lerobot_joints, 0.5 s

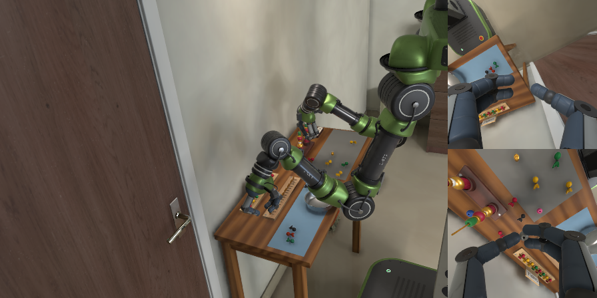R joints -19 12 115 -29 -98 -141, 530 -117 948, -1 1 -100, -86 51 1, 4, tips 0 -12 129, 12 9 130, -12 9 130. L joints 34 15 128 -17 -105 -165, 424 489 1030, -1 0 -100, 51 86 -1, 24, tips 0 21 130, 12 -20 131, -12 -20 131. Torso joints 615. Base. Camera -116 1335 1880, 52 -68 -51, -83 -53 -15
{"right_j1.pos": -19.4, "right_j2.pos": 12.0, "right_j3.pos": 114.7, "right_j4.pos": -29.3, "right_j5.pos": -97.6, "right_j6.pos": -141.1, "right_grip.pos": 3, "right_thumb_x.pos": 0.0, "right_thumb_y.pos": -11.8, "right_thumb_z.pos": 129.1, "right_index_x.pos": 11.5, "right_index_y.pos": 9.1, "right_index_z.pos": 130.3, "right_middle_x.pos": -11.5, "right_middle_y.pos": 9.3, "right_middle_z.pos": 130.2, "left_j1.pos": 34.0, "left_j2.pos": 14.9, "left_j3.pos": 128.0, "left_j4.pos": -16.7, "left_j5.pos": -105.3, "left_j6.pos": -164.6, "left_grip.pos": 19, "left_thumb_x.pos": 0.0, "left_thumb_y.pos": 21.2, "left_thumb_z.pos": 129.8, "left_index_x.pos": 11.5, "left_index_y.pos": -19.7, "left_index_z.pos": 130.9, "left_middle_x.pos": -11.5, "left_middle_y.pos": -20.4, "left_middle_z.pos": 130.9, "t1.pos": 615.5, "forward.pos": 0.0, "left.pos": 0.0, "turn_left.pos": 0.0}

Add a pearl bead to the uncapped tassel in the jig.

{"right_j1.pos": -10.1, "right_j2.pos": 21.6, "right_j3.pos": 108.3, "right_j4.pos": -25.1, "right_j5.pos": -97.0, "right_j6.pos": -149.4, "right_grip.pos": 0, "right_thumb_x.pos": 0.0, "right_thumb_y.pos": -10.4, "right_thumb_z.pos": 128.0, "right_index_x.pos": 11.5, "right_index_y.pos": 7.2, "right_index_z.pos": 129.5, "right_middle_x.pos": -11.5, "right_middle_y.pos": 8.7, "right_middle_z.pos": 130.0, "left_j1.pos": 34.0, "left_j2.pos": 14.8, "left_j3.pos": 128.1, "left_j4.pos": -16.7, "left_j5.pos": -105.4, "left_j6.pos": -164.6, "left_grip.pos": 19, "left_thumb_x.pos": 0.0, "left_thumb_y.pos": 21.4, "left_thumb_z.pos": 129.9, "left_index_x.pos": 11.5, "left_index_y.pos": -19.5, "left_index_z.pos": 131.0, "left_middle_x.pos": -11.5, "left_middle_y.pos": -20.3, "left_middle_z.pos": 131.0, "t1.pos": 615.5, "forward.pos": -0.2, "left.pos": 0.1, "turn_left.pos": 0.0}
